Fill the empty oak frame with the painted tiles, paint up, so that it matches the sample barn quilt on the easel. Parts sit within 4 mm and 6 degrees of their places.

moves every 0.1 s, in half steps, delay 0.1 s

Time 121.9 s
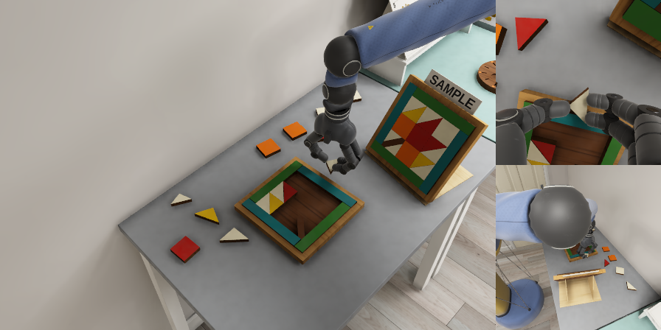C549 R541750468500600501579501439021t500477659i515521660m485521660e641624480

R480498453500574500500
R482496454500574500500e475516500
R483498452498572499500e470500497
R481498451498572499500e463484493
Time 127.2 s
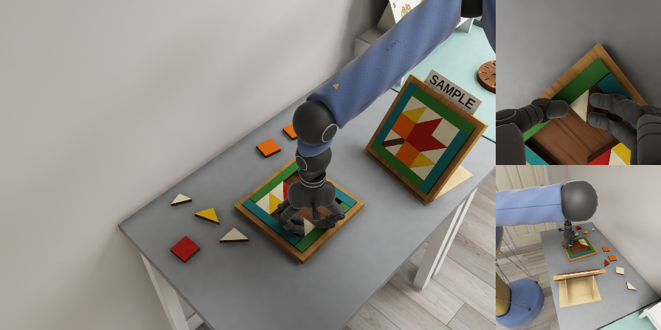C549 R523757422501600500400501501028t500474658i515525660m485525660e606629475

R490470501
R471464507502496501500e487474491
R447464514500492500500
R427470521500488500500
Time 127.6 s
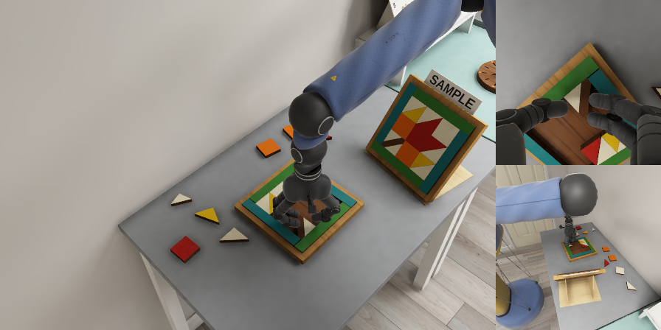C549 R518751424500600500400500499028t500474659i515525660m485525660e606625474

R409480528500484500500
R399492531502482501500e430498473
R393496532502482501500e424498467
R390498533502482501500e422502464
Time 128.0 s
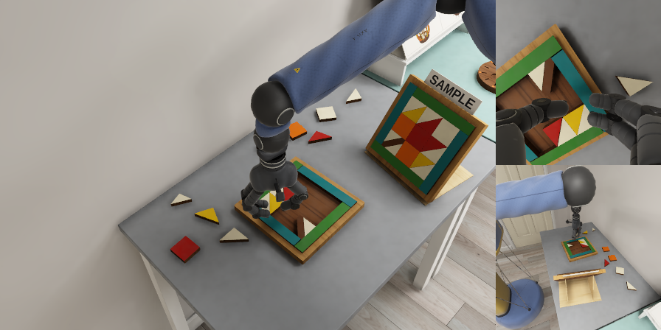C549 R498748431501600500401501487028t500474659i515525660m485525660e593623469

R390498533502482501500e422504459
R393496533503482504500e423508458
R392498534503482504500e421508452
R392498534503482504500
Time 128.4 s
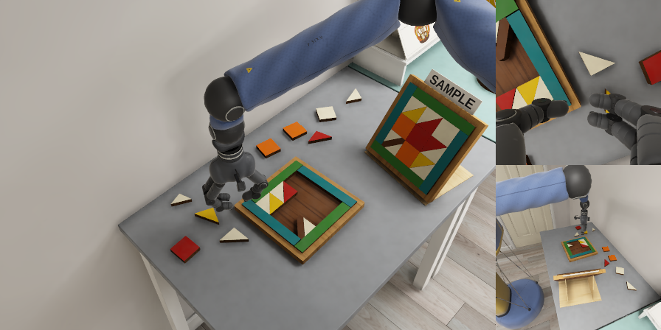C549 R474748438501600500403501474028t500474659i515525660m485525660e576623460

R390496533504482502500
R390496533504482502500
R399502531503482504500
R415514526503486504500e419530428
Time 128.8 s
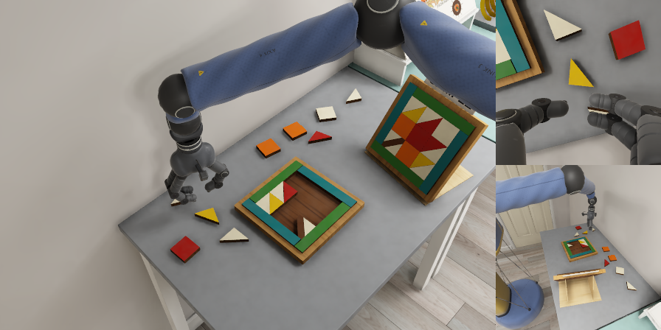C549 R450748446501600500408501461028t500474659i515525660m485525660e556626446

R435516519504488502500e433532436
R452510512504492502500
R473506508502496501500
hold
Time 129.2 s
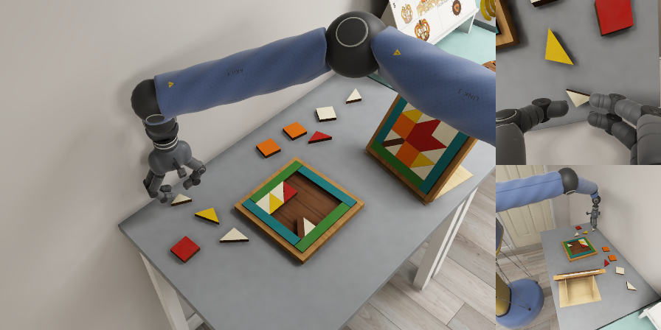C549 R437751450500600500411500454028t500474659i515525660m485525660e542631433

hold
hold
hold
R499498497502500501500i500494504m500494504
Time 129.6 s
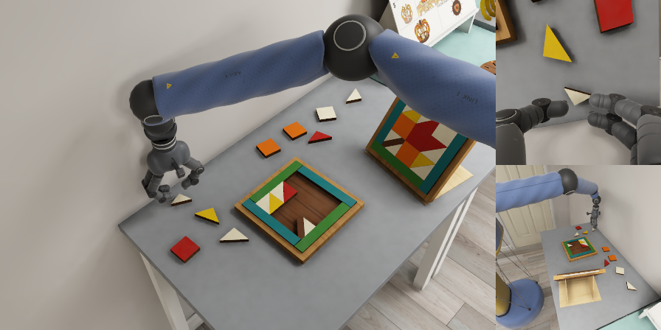C549 R436751451500600500412500453028t500474659i515525660m485525660e541632431

hold
Ri500496504m500496504
Ri500501504m500501504
R502496496i500504505m500504505
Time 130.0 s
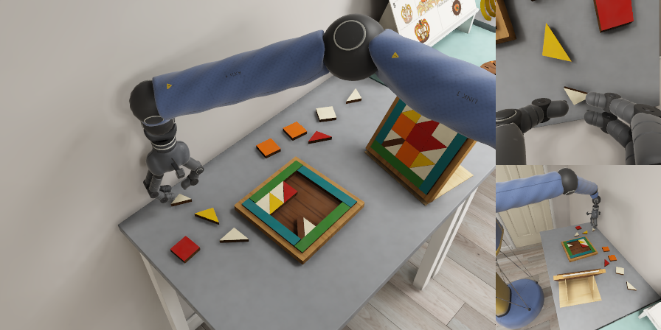C549 R436751451500600501412500453023t500474659i515520665m485520665e541632432

Ri500504505m500504505
Ri500505505m500504505
Ri500505504m500505504
Ri500506504m500506504
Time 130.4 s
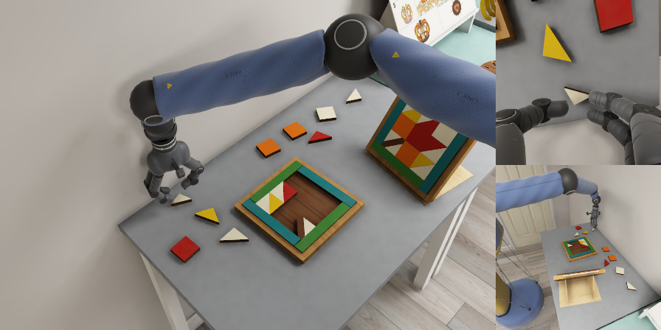C549 R436751451500600501412500453029t500474659i515526671m485526671e541632432

Ri500506504m500506504
Ri500506504m500506504
Ri500506504m500506504
R501498498
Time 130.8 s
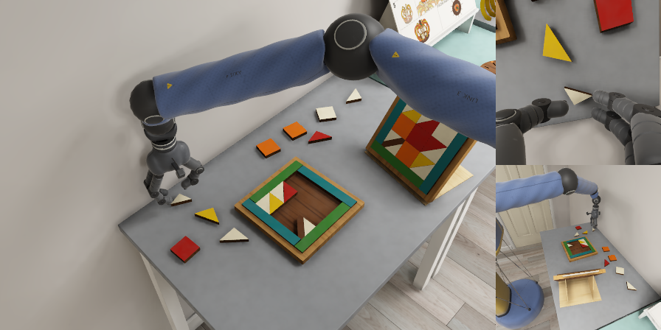C549 R436751451500600501412500453036t500475659i515533676m485533676e541632432

R501506498t500499499
R502516496502498501500
R502520496
R502520496
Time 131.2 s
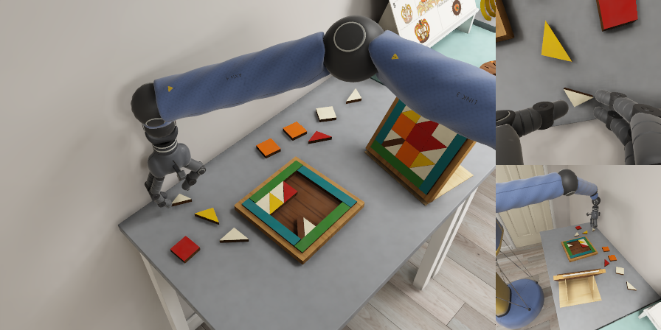C549 R436754451499600502412500452040t500474659i515536678m485536678e541633432

R502518496
R504512497
R509504500
R518498505
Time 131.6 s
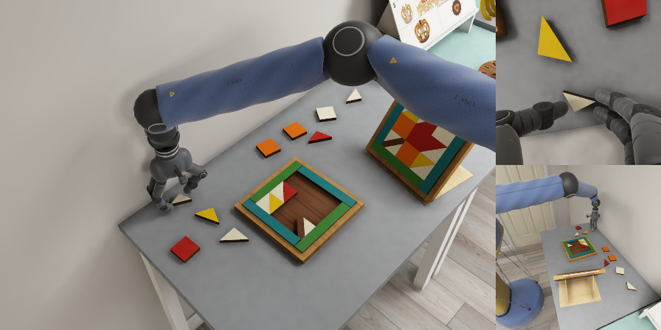C549 R437757451499600502412500452040t500474659i515536678m485536678e541636432

R529496514
R538496518
R542498519
R546498521e531494531
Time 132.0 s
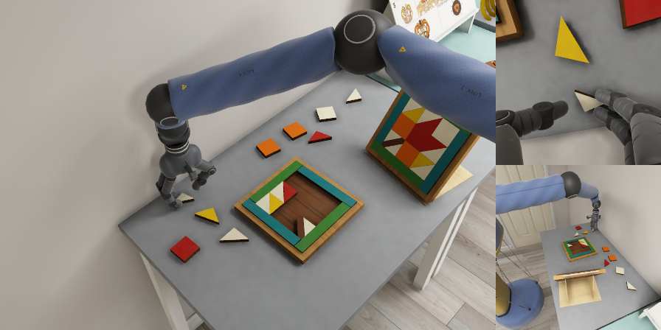C549 R443757454499600502412500452040t500474659i515537678m485536678e547634438

R547498522e535494533
R549496523e534492530
R547496522
R547496522
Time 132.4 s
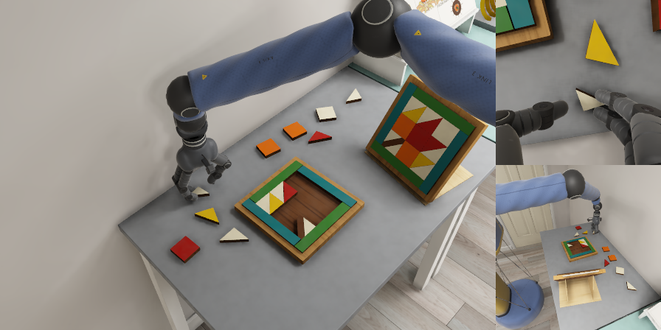C549 R454757460499600502412500452040t500474659i515537678m485536678e556631447

R542498519498500499500
R535498515
R525498509
R515496506
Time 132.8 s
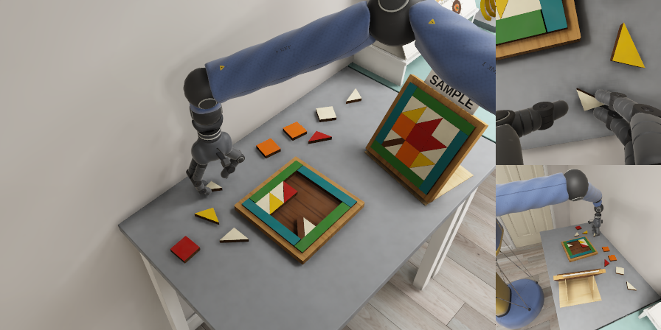C549 R462757464499600501412500452040t500474659i515537678m485536678e564629453

R506490501
R499482497
R496472495
R497464496
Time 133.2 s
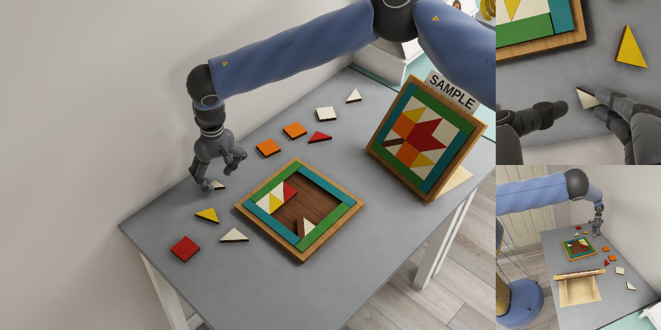C549 R463755465499600501412500452040t500474659i515536678m485536678e566628454

R499474497
hold
hold
hold
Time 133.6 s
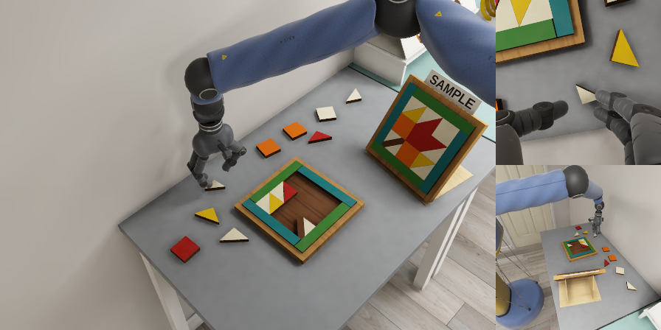C549 R463751465499600501412500452040t500474659i515536678m485536678e567626454

hold
R500490496500488500500t500489502i500502487m500502487
R498484495500472500500t500494500i500498482m500498482e490486490
R497486494500456500500i500497485m500497485e485480485
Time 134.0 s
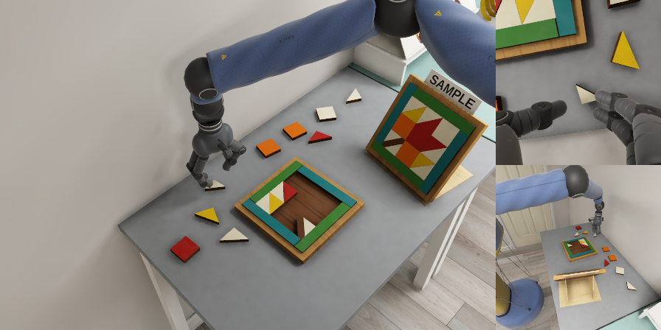C549 R463751465499600501415500447044t500469660i515535671m485535671e567625454

R494492494500446500500i500493493m500493493e484484484
R494498494500436500500i500493498m500496498
R494500494500430500500t500501500i500495499m500494499e487504491
R492500493500428500500t500500502i500499499m500499499e489508492
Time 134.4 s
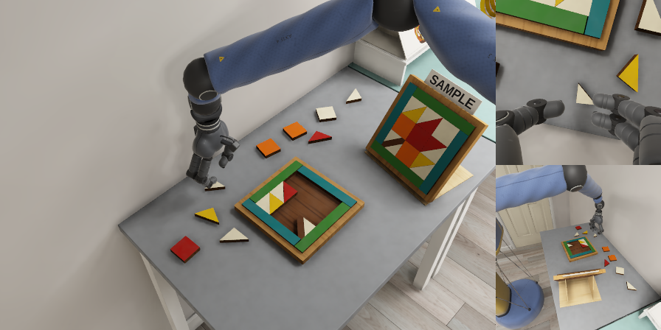C549 R462750464499600500446500416038t500468658i515528660m485530660e564620451

R493504496502428501500t500503499i500494498m500493498e489520496
R494510494502438501500t500504500i500499500m500498500e487522495
R496516495500448500500t500505497i500497499m500497499e487524495
R497514494500460500500t500502500i500501501m500501501e489530499
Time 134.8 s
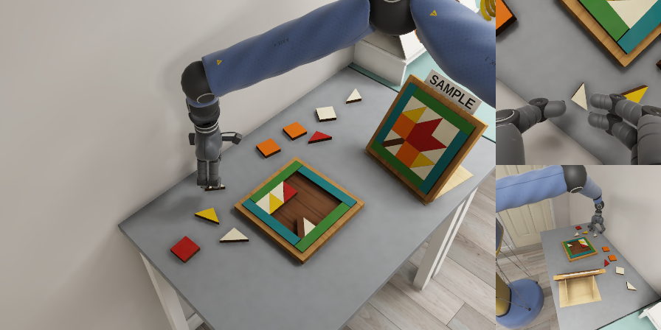C549 R460752463499600500494500400031t500472659i515525659m485525659e563621450

R498510495500474500500e493526501
hold
hold
hold
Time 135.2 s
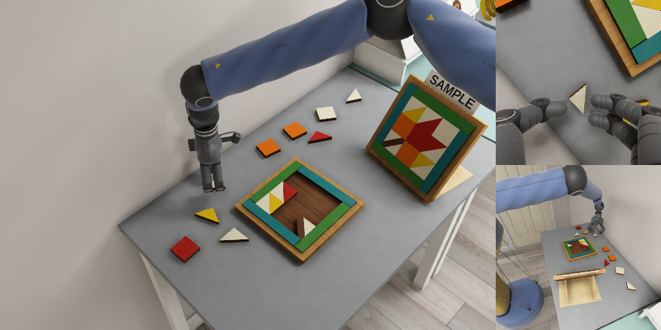C549 R460754463499600500511500401030t500473658i515526660m485526660e562625451

R501508498503500499500
R500520500503498499500
R500524500
R501522498
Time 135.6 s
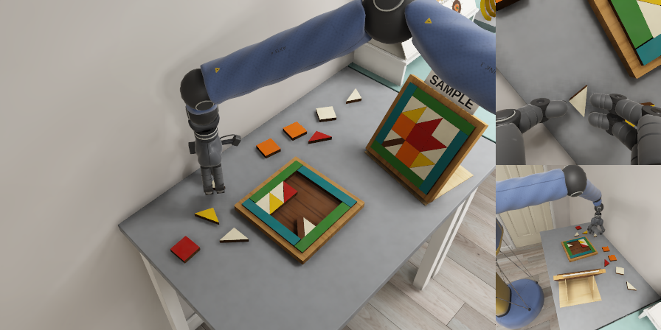C549 R460757463500600501512501401030t500473658i515526660m485526660e561626450

R500516496
R500508496
R499502497
hold
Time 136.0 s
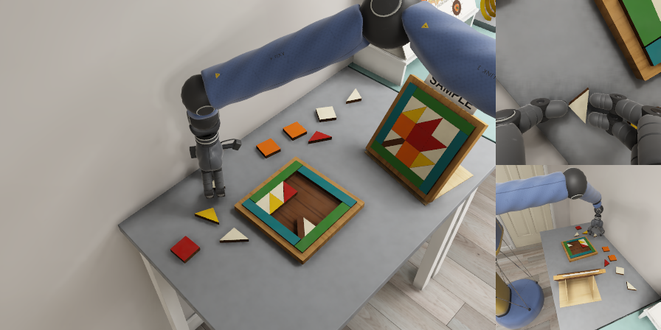C549 R460761463500600501511501401030t500473658i515526660m485526660e561629450

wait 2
Rt500505500i500495500m500495500
hold
Ri500495500m500495500
Rt500503500i500495500m500495500
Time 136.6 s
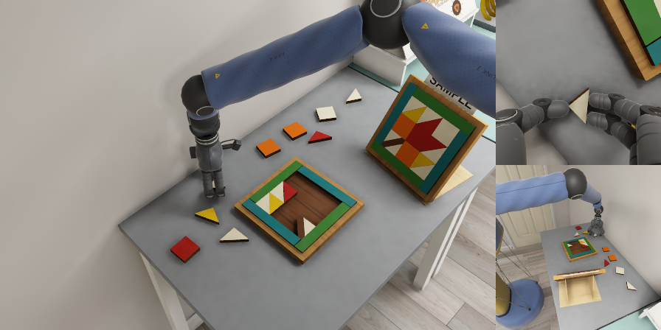C549 R460761464499600501511501401024t500476658i515522660m485522660e561629450

Rt500498500i500499500m500499500
Rt500500499i500499499m500499499
Rt500502497i500498498m500498498
Rt500503499
Rt500504499i500497499m500497499
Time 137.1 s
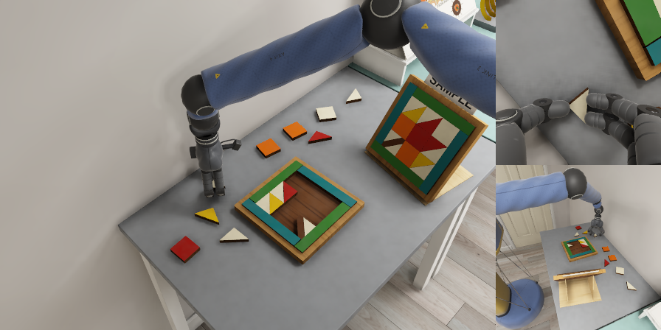C549 R460761464499600501511501401022t500476658i515520660m485520660e561629450

hold
hold
R502488496
R503478495500498500500
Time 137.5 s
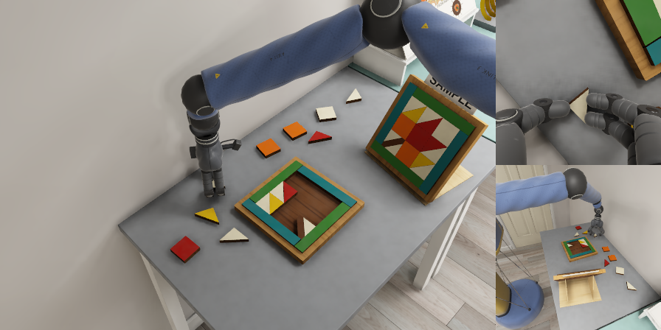C549 R460761463499600501511501401021t500476659i515520660m485520660e561629450

R516466484500488500500
R533460473500474500500
R553458458500458500500e537448516
R568462446500446500500e546438516
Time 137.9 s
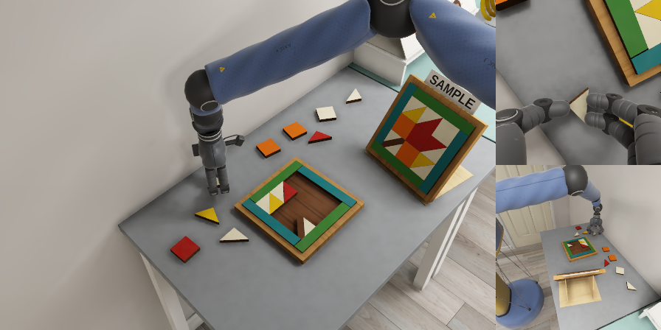C549 R463755461499600501521501402021t500476659i515520660m485520660e565623452

R581476435500438500500e553458524
R587490429498430499500e560482533
R590498428498428499500e554484527
R591500429499428497500
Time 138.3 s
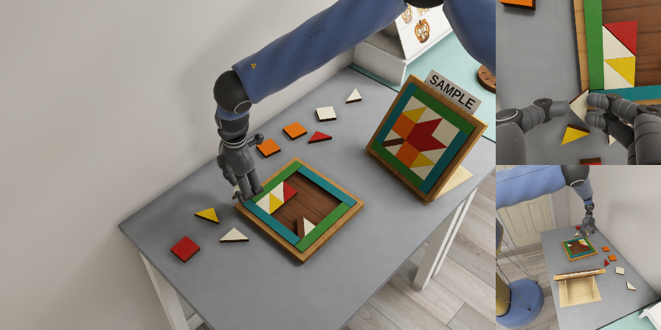C549 R480750447498600502563502422021t500476659i515520660m485520660e578612458

R591500427499428497500e544484520
R587502429498430499500e549506527
R578510438498436499500e539514524
R566518450499448497500e521506512
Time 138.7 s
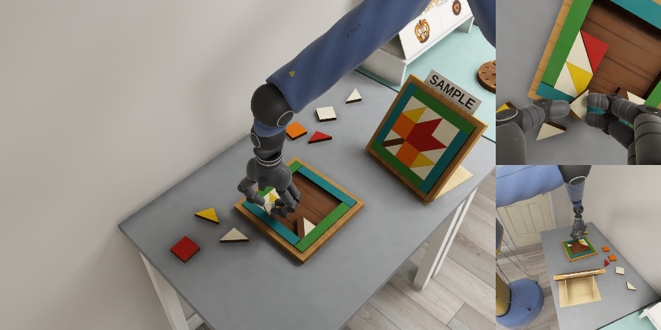C549 R500750432498600501594503467021t500476659i515520660m485520660e589607463

R546516462499462497500e509500505
R532510472499476497500e507502504
R515504485498488499500e505504503
R506500494498496499500
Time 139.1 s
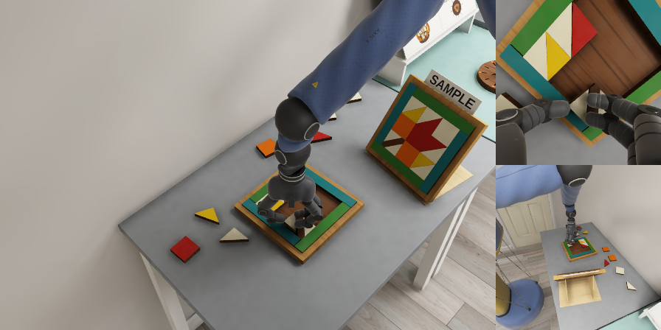C549 R511754424498600501600502497021t500476659i515520660m485520660e593607464

hold
hold
R497498496
R496500498501500498500
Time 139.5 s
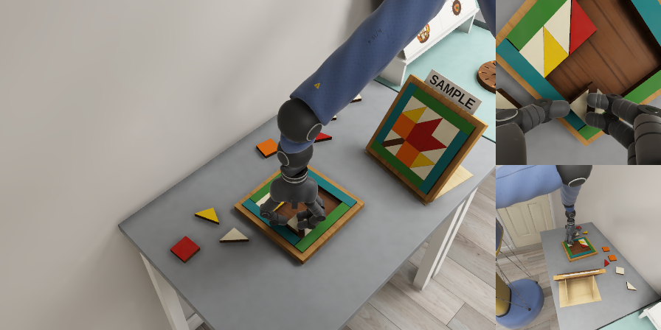C549 R512754424499600500600501499021t500476659i515520660m485520660e593607464

R498506499
R501508498
R502508496
R502506496
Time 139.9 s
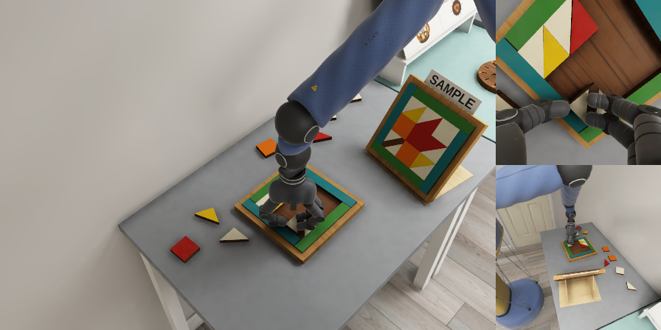C549 R511756424500600500600500499021t500476659i515520660m485520660e592608464

R501502494
R499498493
hold
R500498496
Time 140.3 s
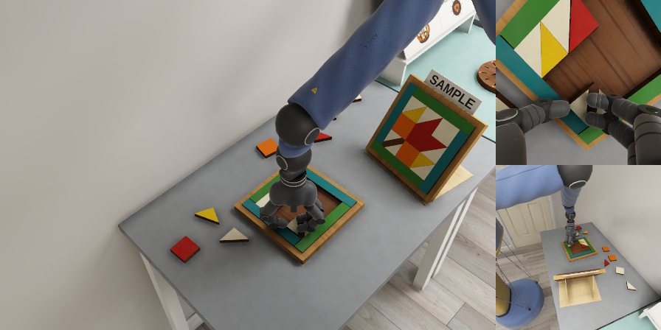C549 R511757423500600500600500499021t500476659i515520660m485520660e591609464

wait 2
Rt500503498i500498499m500498499
Rt500501500i500499500m500499500
Rt500499500i500501500m500501500
Rt500498500i500502500m500502500
Rt500496500i500504500m500504500
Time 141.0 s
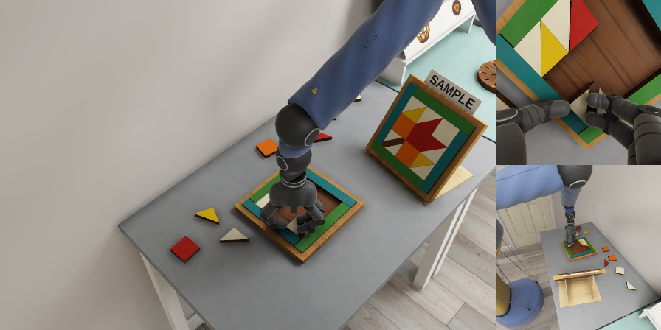C549 R511757423500600500600500499022t500476659i515520660m485520660e591609464

Rt500498500
hold
hold
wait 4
R501486498t500499500i500501500m500501500
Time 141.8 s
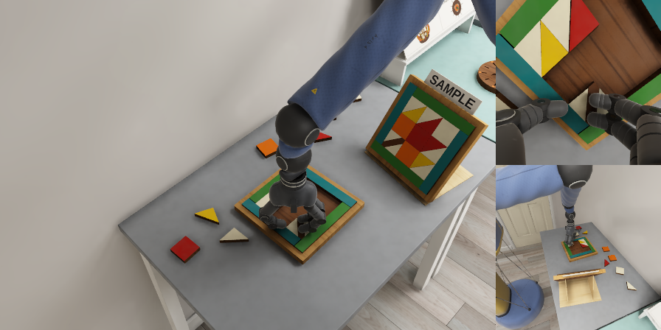C549 R511757423500600500600500499028t500474659i515524660m485524660e591609464

R502474501
R508466518500502500500i500501500m500501500
R520464538500506500500
R530476562500508500500
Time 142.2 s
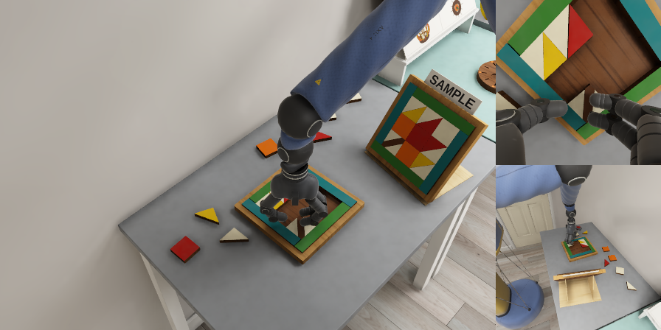C549 R513752426499600500600501497030t500473659i515525660m485525660e594606465

R539490583501510498500e576526537
R546498598501512498500e585536540
R552498609500514500500e586522531
R551496610502514501500e590536531
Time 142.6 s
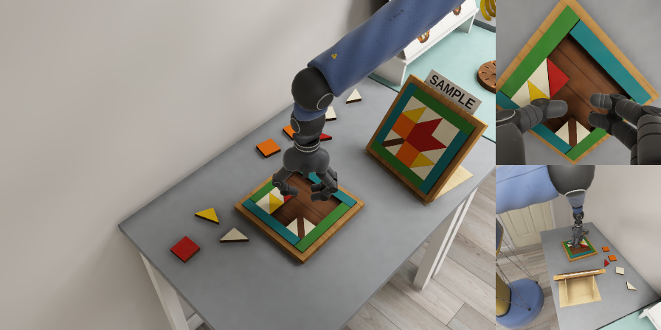C549 R522750446500600500599500489030t500473659i515525660m485525660e611609471

R552496609503514499500e587544529
R555498612501514498500e574528520
R550496612503514499500e564512512
R551496610503514499500e562520511
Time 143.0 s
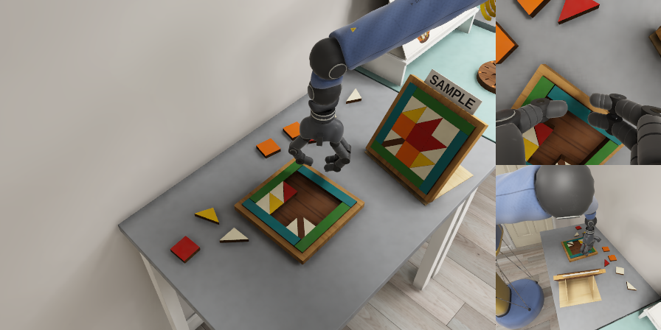C549 R534750471500600500598500479030t500473659i515525660m485525660e630614477

R553498611503514499500e563542514
R551498610503514499500
R553498611503514499500
R551496610503514499500
